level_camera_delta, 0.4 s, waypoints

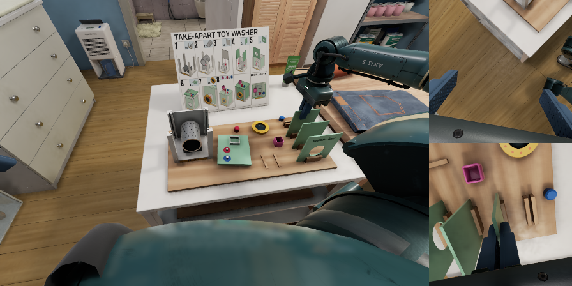R 299 408 483, 1 100 -3, -16 3 99, 3. L -320 185 182, 9 93 36, 63 22 -74, 110. Base. Head -29 49. Camera 524, 0 75 66, 100 0 0

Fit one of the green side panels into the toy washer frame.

R489458499500508500497 L500500500 B500500500
